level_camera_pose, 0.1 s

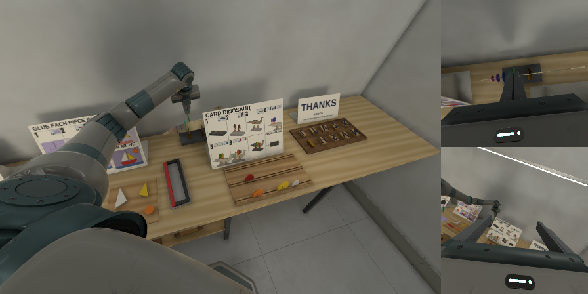R 477 130 60, -53 7 84, 82 -21 54, 128. L -175 566 732, -12 93 35, 95 0 31, 2. Base. Head 27 49. Camera 776, 0 76 65, 100 0 0
R619532265447507584582479554128 L456641433488593535595500531002 B500500500 E500500

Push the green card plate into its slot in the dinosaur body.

L456642433488593536595500531000
